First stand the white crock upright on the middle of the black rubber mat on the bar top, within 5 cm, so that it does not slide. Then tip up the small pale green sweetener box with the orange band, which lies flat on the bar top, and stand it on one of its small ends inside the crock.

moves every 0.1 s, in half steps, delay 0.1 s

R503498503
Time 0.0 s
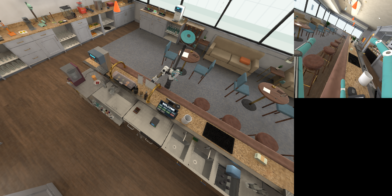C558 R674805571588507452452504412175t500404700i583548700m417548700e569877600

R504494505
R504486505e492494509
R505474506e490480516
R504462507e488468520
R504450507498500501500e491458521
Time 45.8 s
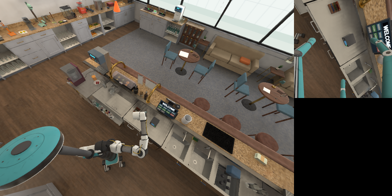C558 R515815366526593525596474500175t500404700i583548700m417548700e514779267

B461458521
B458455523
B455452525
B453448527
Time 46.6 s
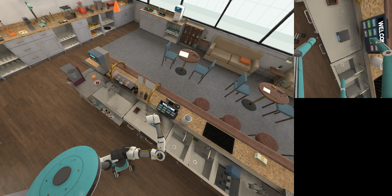C558 R549816360522593528596474513175t500404700i583548700m417548700e560778262

B449444528
B450444528
B451446527
B453448526
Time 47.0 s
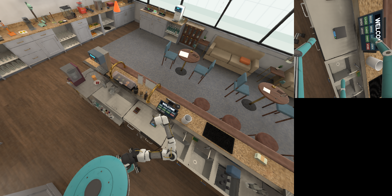C558 R568816359519594530594474521175t500404700i583548700m417548700e587778262

B456451525
B459454523
B462458521
B465462519
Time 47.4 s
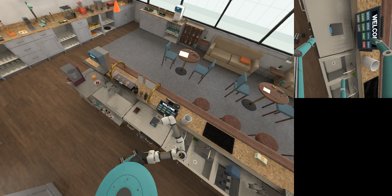C558 R585816359517594531593474527175t500404700i583548700m417548700e611778264

B469467517
B474472515
B479477512
B484483509
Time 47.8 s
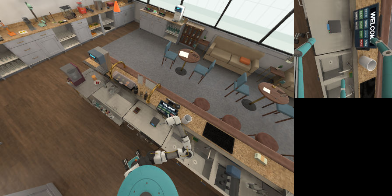C558 R596816360516594532591474532175t500404700i583548700m417548700e628778266

B488488506
hold
B496497502
B494497503
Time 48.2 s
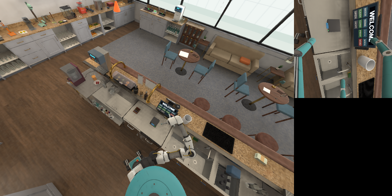C558 R600816360515593532591474533175t500404700i583548700m417548700e634778267

B486492506
B479488510
B472484513
R511502501 B466480516
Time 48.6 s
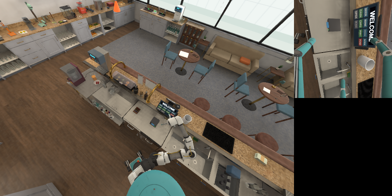C558 R601815358515593532590473535175t500404700i583548700m417548700e638778267

B459477519
B454474522
B449472524
B445469526
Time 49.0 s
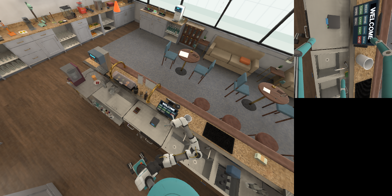C558 R613816356513594533588474540175t500404700i583548700m417548700e653779266

B441467528
B438466530
B436464531
B434463531
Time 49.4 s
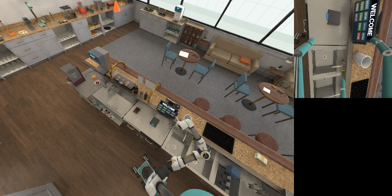C558 R626816351510594534584474547175t500404700i583548700m417548700e673778265

B434462531
B434463531
B435463531
B436464530
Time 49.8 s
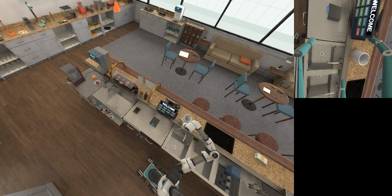C558 R643816348507594535580474554175t500404700i583548700m417548700e696778266

B439465529
B442467527
B446469526
B451472524
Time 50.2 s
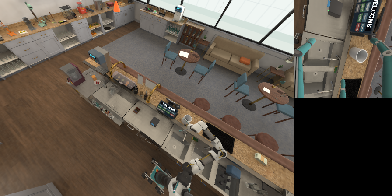C558 R658816346504593535575474561175t500404700i583548700m417548700e718778269

B456476521
B461479518
B467482515
B474486512
